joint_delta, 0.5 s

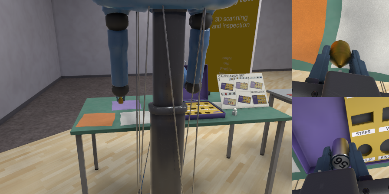R joints 0 3 105 0 -107 0, 450 -216 142, 0 0 -100, -1 -100 0, 32. L joints 0 3 105 0 -108 0, 451 216 143, 0 0 -100, 0 -100 0, 37. Torso joints 801. Base. Camera -1014 216 594, 95 -12 -29, -13 -99 -1

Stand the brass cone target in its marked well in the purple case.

R498500503499498501468 L502499502501499499490 B517352500
